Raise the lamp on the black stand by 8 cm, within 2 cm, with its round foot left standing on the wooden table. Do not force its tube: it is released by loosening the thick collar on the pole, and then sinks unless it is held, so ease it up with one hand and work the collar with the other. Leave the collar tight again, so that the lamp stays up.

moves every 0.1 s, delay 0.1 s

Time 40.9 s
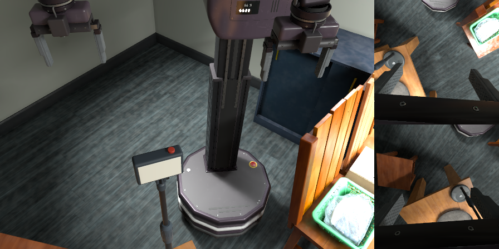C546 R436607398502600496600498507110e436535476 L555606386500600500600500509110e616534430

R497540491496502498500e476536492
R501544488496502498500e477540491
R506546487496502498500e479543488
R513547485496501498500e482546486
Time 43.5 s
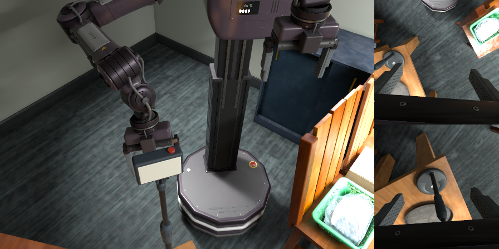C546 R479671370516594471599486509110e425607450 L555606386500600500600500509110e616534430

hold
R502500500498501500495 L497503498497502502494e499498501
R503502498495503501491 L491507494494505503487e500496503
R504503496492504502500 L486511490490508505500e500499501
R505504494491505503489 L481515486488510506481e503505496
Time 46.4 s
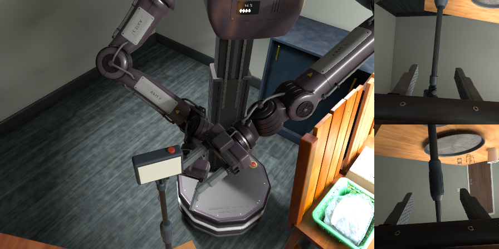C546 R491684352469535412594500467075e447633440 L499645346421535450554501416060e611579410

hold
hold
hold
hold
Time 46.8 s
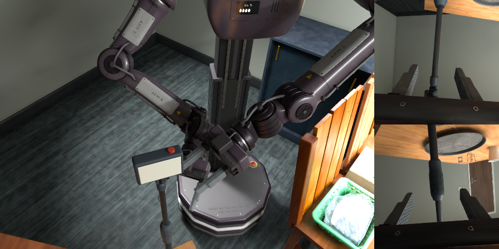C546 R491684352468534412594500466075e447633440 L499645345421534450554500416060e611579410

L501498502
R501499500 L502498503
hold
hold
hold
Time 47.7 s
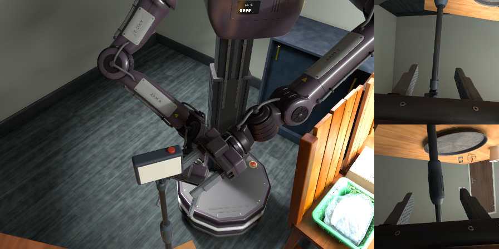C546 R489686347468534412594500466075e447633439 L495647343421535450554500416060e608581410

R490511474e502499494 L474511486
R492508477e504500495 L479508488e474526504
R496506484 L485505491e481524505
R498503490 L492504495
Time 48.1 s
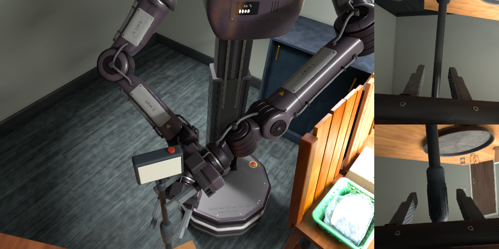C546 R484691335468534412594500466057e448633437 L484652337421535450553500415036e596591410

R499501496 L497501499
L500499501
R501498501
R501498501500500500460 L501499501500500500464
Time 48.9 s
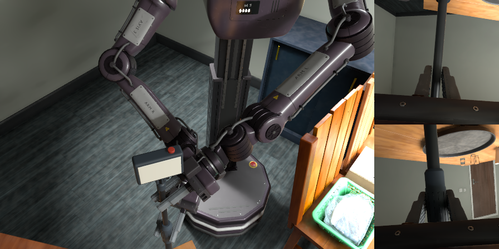C546 R484692333468535412594500466030e449633437 L482653335421535450553500415013e592595411

hold
hold
hold
hold
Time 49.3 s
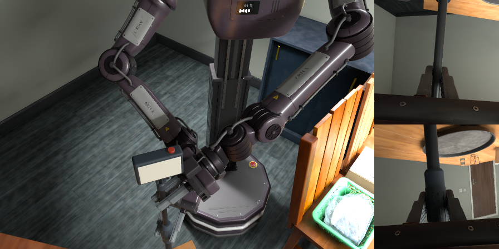C546 R484692333468535412594500466030e449633437 L482653335421535450553500415012e593595411

hold
R502498501500496500500
R502498501500491500500
R503498501499486500500
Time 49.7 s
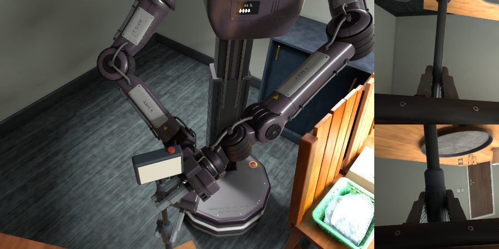C546 R484692333472535410596500470030e448633437 L482653335421535450553500415012e592595411

R503498501499483500500 L501498502
R504498501500482500500
R504498501500482500500
R504498501500482500500
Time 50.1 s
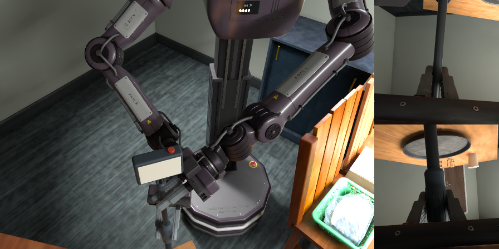C546 R485692333496535406600500496030e440627441 L482653335421535450554500416012e592595411

R504498502499481500500 L502498502
R504498502499481500500
R504498502500482500500
R504498502500482500500
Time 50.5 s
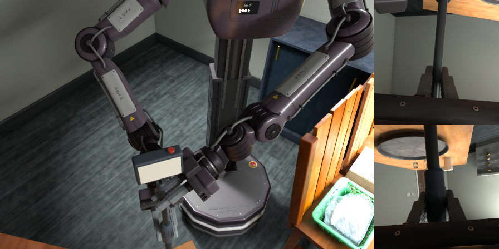C546 R487691333523534409597500524030e435621443 L482653335421535450554500416012e593595411

R503498502500481500500e497490494
R503498502500481500500
R503498503500482500500
R503498503500482500500
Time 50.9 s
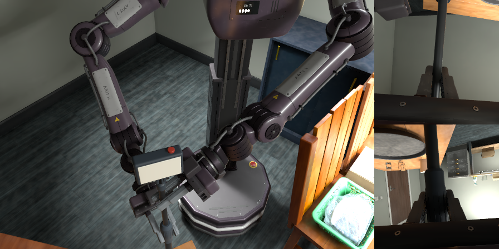C546 R488691333548534419586500551030e433616442 L482653335421535450554500416012e593595411

R503498503500482500500
R503498503500482500500
R503498503500481500500 L502498502499500501500
R503498503500481500500
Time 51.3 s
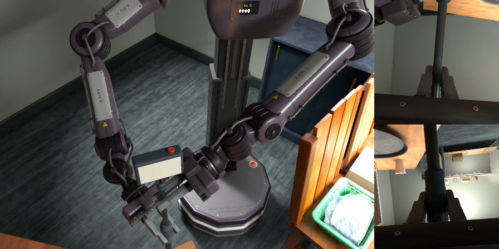C546 R489691334569534436568500573030e434615439 L482653335421535450554500416012e593594411

R502498503500483500500
R502498503500486500500
R501498502500490500500
R501498501500495500500 L502495502
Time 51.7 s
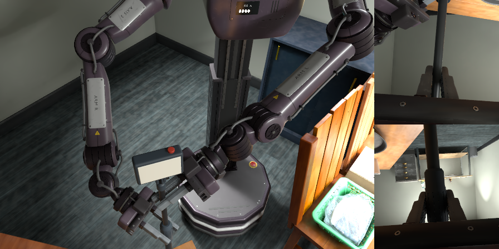C546 R490691335582534454549500587030e438615432 L482653335421535450554500416012e593594411

R500498501 L502491502
R500498501500500500500 L502486502
L501483502
L501479502
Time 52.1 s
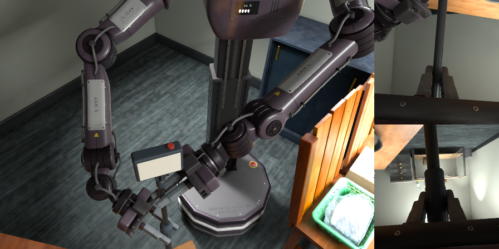C546 R490691335583534457546500589030e440616431 L482649335421535450554500416012e594593411

L502476502
L502476502
L502476502e500487499
L502479502
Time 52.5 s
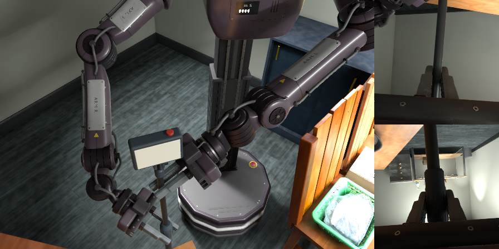C546 R490691335583534457546500589030e440616431 L482640335421535450554500416012e596587410

L501482502
L502486502
L502489502
L502493502
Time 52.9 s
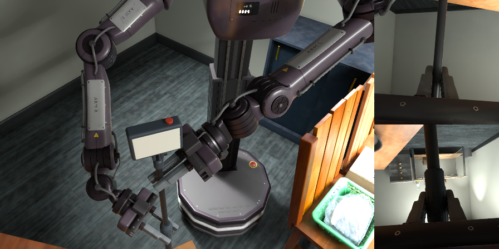C546 R490691335583534457546500589030e439616431 L482633335421535450554500416012e597582410

hold
hold
R500498500500504500500
R500499499500509500500
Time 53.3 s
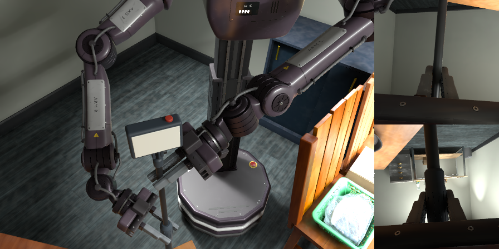C546 R490691335583534456547500588030e439616431 L482632335421535450554500416012e598582410

R499499499500514500500
R498499498500518500500e492499512
R498499498500520500500
R498499499500520500500
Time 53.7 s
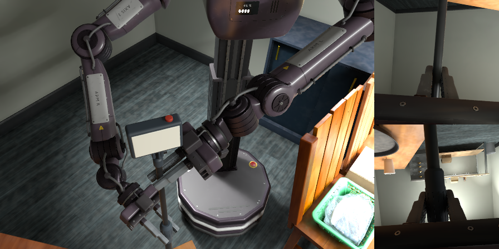C546 R489691334571534438566500575030e435615436 L482632335421535450554500416012e597582410

R498499499500519500500
R498499499500519500500
R498499499500519500500
R498499500500519500500
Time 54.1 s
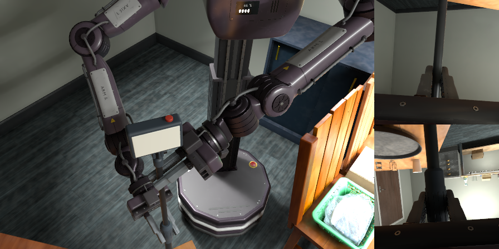C546 R488691333549534420585500552030e433616441 L482632335421535450553500415012e597582410

R498499500500519500500
R498499500500518500500
R498499500500518500500
R498499500500519500500
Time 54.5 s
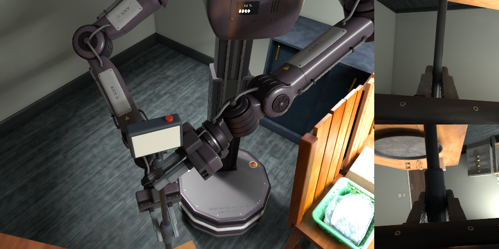C546 R487691333524534409597500526030e433619443 L482632335421534450553500415012e597582410

R498499500500519500500e513514493
R498499501500519500500
R498499501500519500500
R498499501500519500500
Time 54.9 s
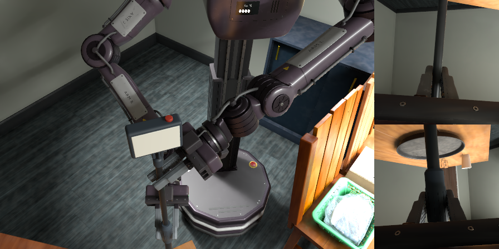C546 R485691333496535406600500496030e438625442 L482632335421534450553500415012e597582410

R498499501500519500500
R498499501500518500500
R499499501500514500500
R500499501500510500500
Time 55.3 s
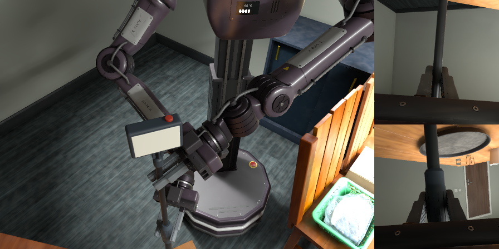C546 R484691333470535411595500468030e447633439 L482632335420534450553500415012e597582410

R500499501500506500500
R500499501500503500500
L501499502
hold
R501499500500501500540 L501499502500499500540
R501499500500501500540 L501499502500499500540
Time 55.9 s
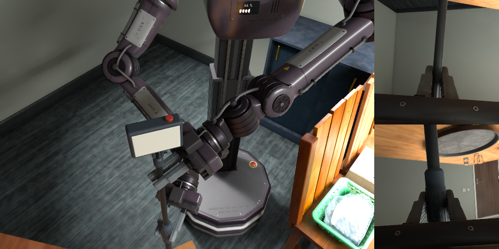C546 R484691333465535413593500463030e451635437 L482632335420534450553500415012e597582410

R501499500500501500540 L501499502500499500540
R501499500500501500540 L501499502500500500540
R502498501500501500528 L502498501500500500538
Re502498496 L502498501
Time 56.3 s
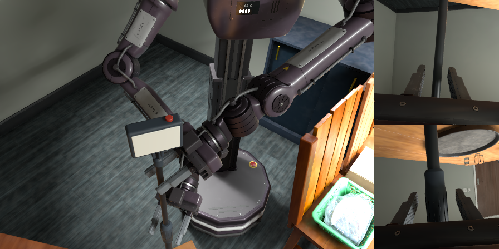C546 R484692333464535413592500462068e452635437 L482632336420534450553500415044e597582410

hold
hold
hold
hold
R501498503 L503498502
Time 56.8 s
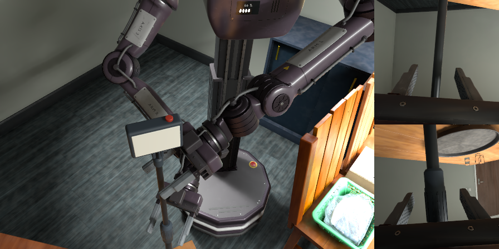C546 R484691333464535413592500461075e452635436 L482632335421535450553500415060e597582410

R504496510 L509495507
R508492519 L517492512
R513487529 L527488518
R516484536 L534484522e537482503
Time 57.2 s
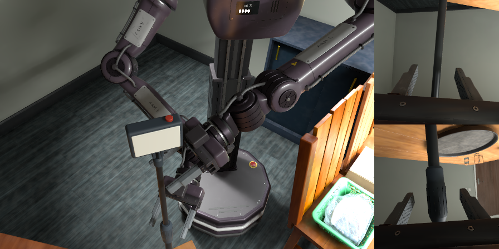C546 R486689339464535413592500462075e451634437 L487630339421535450554500416060e602580410

R517484537 L535484523e535481505
R516486535e507508503 L532486521e532485507
R513490527499500500500e509518515 L524490516e524490506
R508493518e509523526 L515493510
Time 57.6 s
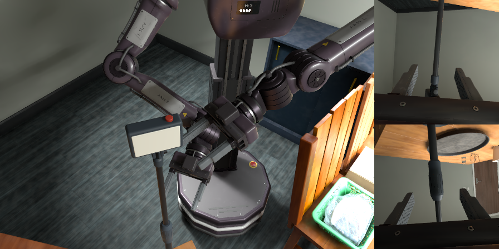C546 R493683354465535413593500462075e451635438 L501624348421534450554500416060e619571412

R502496509e507516520 L507496505
R500498504
hold
hold
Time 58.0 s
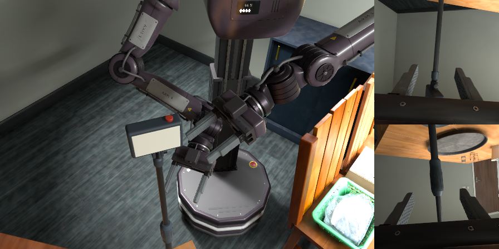C546 R494682357464535413592500462075e453642446 L504623349421535450553500415060e623569413

L501499502
hold
hold
hold
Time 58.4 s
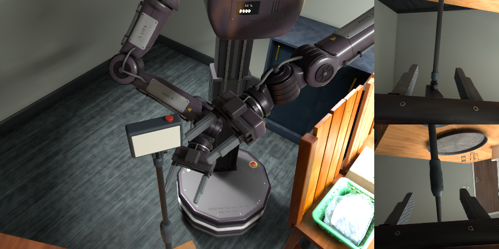C546 R494682357464534413592500462075e453642446 L504623349421535450553500415060e623569413

hold
hold
hold
hold
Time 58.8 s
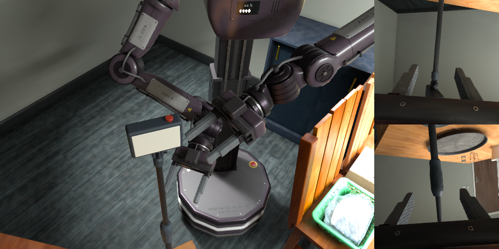C546 R494682357464534413592500462075e453642446 L503623349421535450553500415060e623569413

hold
hold
hold
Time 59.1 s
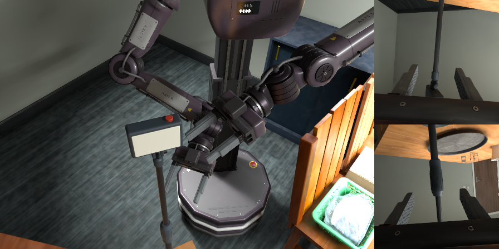C546 R494682357464534413592500462075e453642446 L503623349421535450553500415060e623569413

R501499501
done
